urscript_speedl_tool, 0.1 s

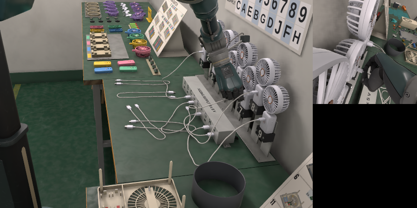R 310 531 964, 35 91 22, 19 16 -97, 0, tips 15 39 107, 19 53 110, 7 45 63, -10 44 56, -22 42 51. Base. Camera 1470, 2 51 86, 100 -4 0

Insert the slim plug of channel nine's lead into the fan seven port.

speedl(in_tool([-0.041, 0.000, -0.017, 0.00, 0.00, 0.00]), a=5)
rq_move(255)
set_thumb([-0.011, -0.070, 0.051])
set_index([-0.015, 0.076, 0.060])
set_middle([0.000, -0.010, 0.014])
set_ring([0.005, -0.005, 0.019])
set_little([0.003, -0.005, 0.014])
set_base([0.000, 0.000, 0.00])
